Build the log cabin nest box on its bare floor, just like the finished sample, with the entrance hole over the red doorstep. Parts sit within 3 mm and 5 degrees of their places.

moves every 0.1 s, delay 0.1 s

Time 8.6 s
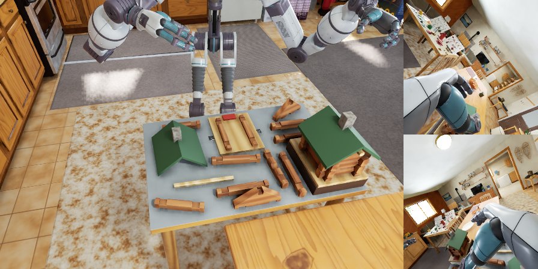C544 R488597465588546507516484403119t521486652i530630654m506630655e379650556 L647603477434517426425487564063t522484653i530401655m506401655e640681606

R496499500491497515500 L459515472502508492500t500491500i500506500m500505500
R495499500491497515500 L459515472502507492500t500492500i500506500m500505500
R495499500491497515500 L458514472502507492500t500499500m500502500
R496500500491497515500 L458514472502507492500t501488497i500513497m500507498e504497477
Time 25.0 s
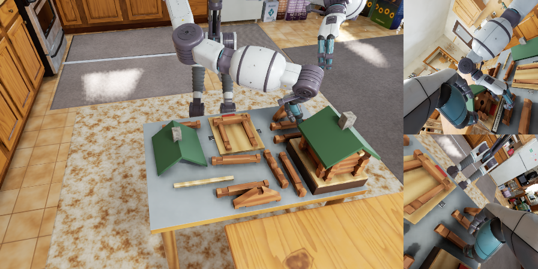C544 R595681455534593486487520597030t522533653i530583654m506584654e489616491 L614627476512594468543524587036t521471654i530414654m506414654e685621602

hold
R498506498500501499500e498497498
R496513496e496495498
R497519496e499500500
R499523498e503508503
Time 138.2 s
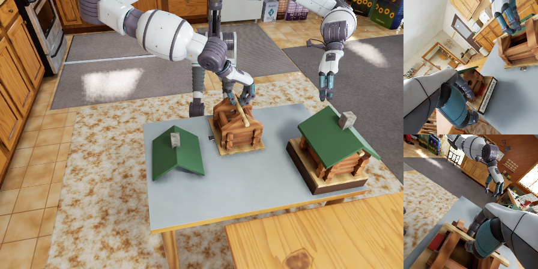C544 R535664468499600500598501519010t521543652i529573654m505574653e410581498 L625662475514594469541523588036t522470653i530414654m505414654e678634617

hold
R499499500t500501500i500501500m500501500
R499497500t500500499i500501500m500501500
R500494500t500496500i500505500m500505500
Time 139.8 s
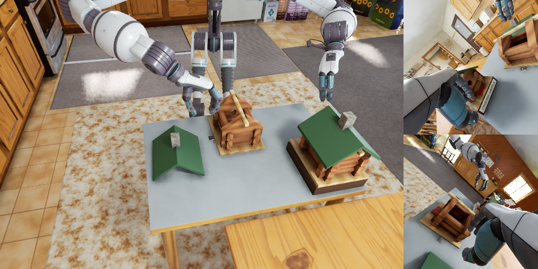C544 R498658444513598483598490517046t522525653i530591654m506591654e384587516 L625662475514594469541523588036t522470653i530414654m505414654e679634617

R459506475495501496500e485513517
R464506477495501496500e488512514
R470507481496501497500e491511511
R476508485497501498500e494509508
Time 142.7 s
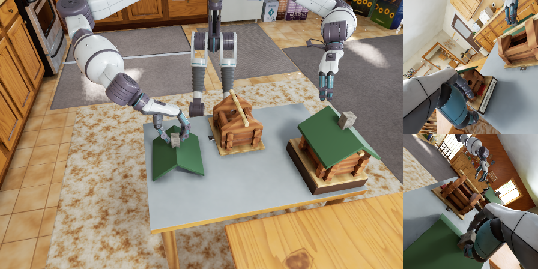C544 R474676429521594472597483516030t522533653i530584655m506584655e377602525 L625662475514594469541523588036t522470653i530414654m505414654e679634617

Rt502525492i499486495m500494497
Rt504534487i499478493m501489496
R501498500
R501493500t504533488i500477493m500487496
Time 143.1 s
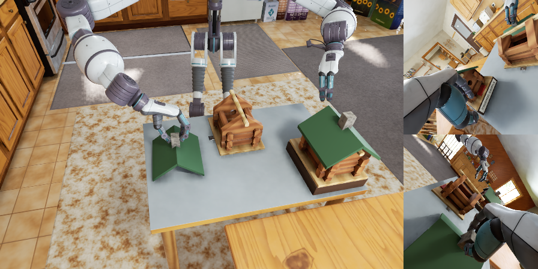C544 R474676429521594472597483516026t522537652i529583654m506584654e377602525 L625662475514594469541523588036t522470653i530414654m505414654e678634617

R500486500
R500475501
R501465501m501489496e496484501
R503456502e496479501
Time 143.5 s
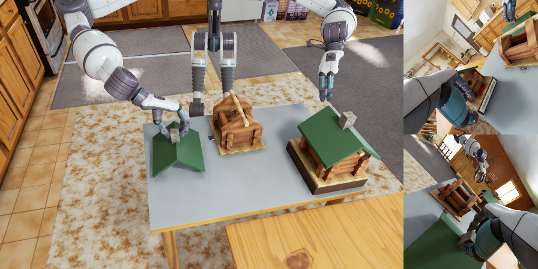C544 R474666429521594472597483516026t522536652i530582654m506583654e375598526 L625662475514594469541523588036t522470653i530414654m505414654e679634617

R506451504e496478501
R509450506e497478500
R514451508501499500500e499478499
R519453510e501479498
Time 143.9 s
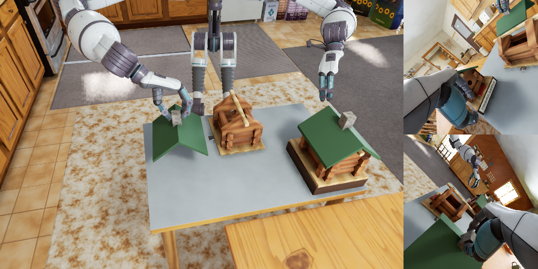C544 R477648431521594472597483516026t522536652i530582654m506583654e374591526 L625662475514594469541523588036t522470653i530414654m505414654e679634617

R525457513500499500500e503480496
R531465518e504483495
R536471521500499500500e506484493
R540480523500498499500e509486491
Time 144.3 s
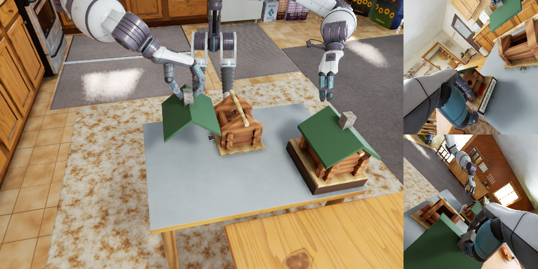C544 R489631437521594473597484517026t522536652i530582654m506583654e375582525 L625662475514594469541523588036t522470653i530414654m505414654e678634617

R543487524e511489489
R544494524e513491487
R544501525500498500500e515493485
R544503525e516493485
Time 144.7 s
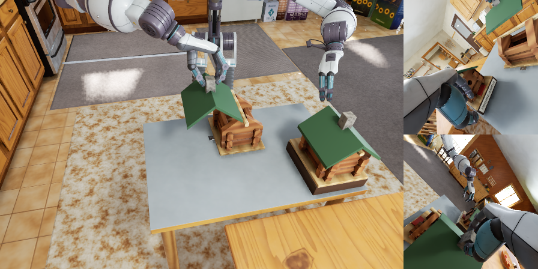C544 R508627448521594473597483519026t522536652i530582654m506583654e380576520 L625663475514594469541523588036t522470653i530414654m505414654e678634617

R543507524e520494483
R541513523500499499500e520498483
R537519522500498499500e520499484
R529523516
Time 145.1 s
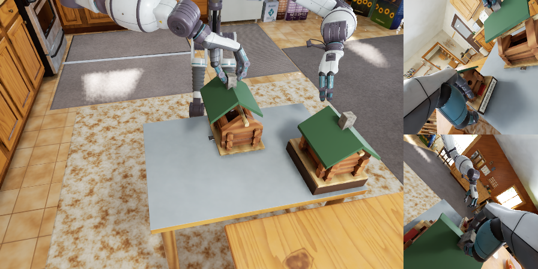C544 R527631458522594473596484521026t522536652i530582654m506583654e388573512 L625662475514594469541523588036t522470653i530414654m505414654e679634616

R520525511
R510527507
R504522504e505510496
R501516501e502506498
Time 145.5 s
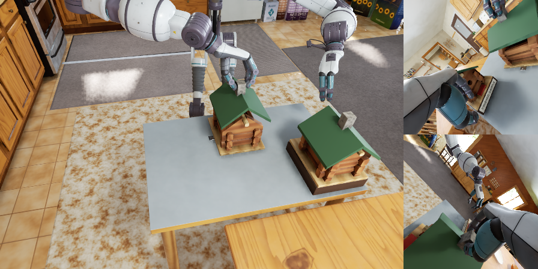C544 R535642462522594474596483522026t522536652i530582654m506583654e394576507 L626662475514594469541523588036t522470653i530414654m505414654e678634617

R500510500
R500504500
hold
hold
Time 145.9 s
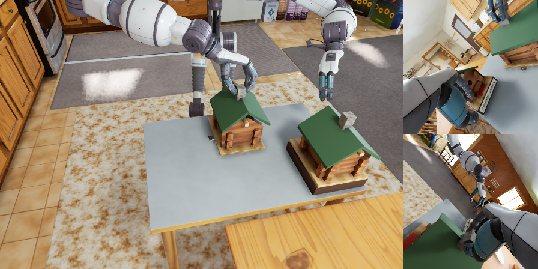C544 R535646462523594473596483522026t522536652i530582654m506583654e395578507 L625662475514594469541523588036t522470653i530414654m505414654e679634617

hold
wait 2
R499503500498500500500
R499507501495500500500
R499507502495500501500
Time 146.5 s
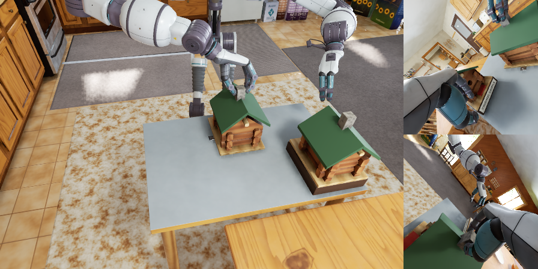C544 R535648462522593470596484522026t522536652i530582654m506583654e394578507 L625662475514594469541523588036t522470653i530414654m505414654e679634617

R500506502497500501500
R501504501
R501503501
R500501502
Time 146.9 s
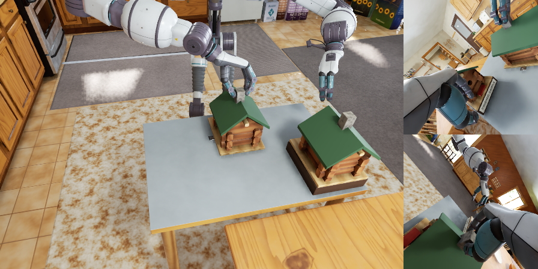C544 R535650462522592468596485523026t522536652i530582654m506583654e395578507 L625662475514594469541523588036t522470653i530414654m505414654e679634617

R499500504
R500500502501500501500
R501502499502500501500
R501503497503500501500e504501497
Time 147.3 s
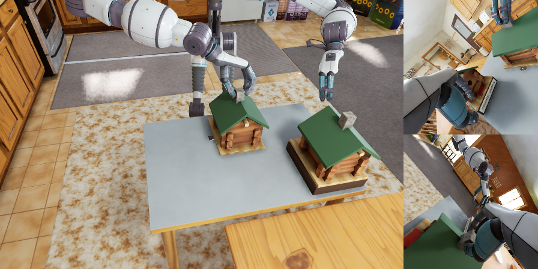C544 R535651463521593469596486522026t522536652i530582654m506583654e395578506 L625662475514594469541523588036t522470653i530414654m505414654e679634617

R500503496504500501500e505502497
R500503497503499501500t503533488i499479493e505504497
R501503498502499500500e503504498
hold
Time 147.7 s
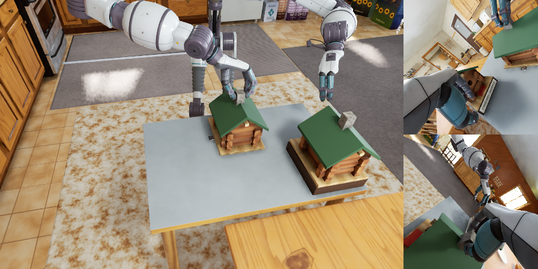C544 R535652462520594473596486523026t522536652i530582654m506583654e397579506 L625662475514594469541523588036t522470653i530414654m505414654e679634617

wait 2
R500501500t502525491i500484495m500492497
R500502500t500509498i500494499m500497499
R500501500t500499500i500501500m500501500
hold
R500500500i500501500m500501500
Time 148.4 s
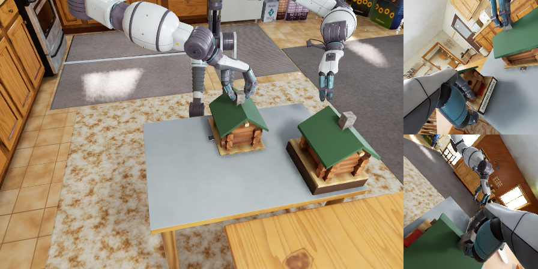C544 R535652462520594474596486523029t522534653i530583654m506584654e397580505 L625662475514594469541523588036t522470653i530414654m505414654e678634617

R500498500t500500499i500501500m500501500
R500493500t500498500i500503500m500503500
R500488500t500491500i500507500m500507500
R500478500t500487500i500511500m500510500
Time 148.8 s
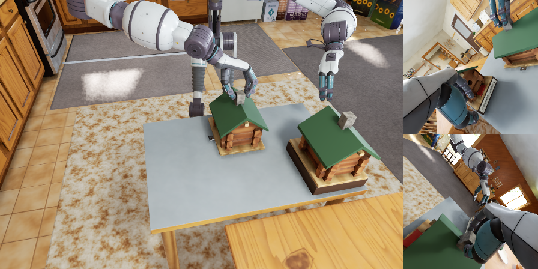C544 R535650462520594474596486523036t522531653i530587654m506588654e396579506 L625662475514594469541523588036t522470653i530414654m505414654e678634617

R499469503t500487500i500512500m500511500e497483503
R493463514t500489500i500512500m500512500e488477510
R486463526t500490501i500511501m500511501e480477517
R482467533t500491501i500509501m500509501e476481521
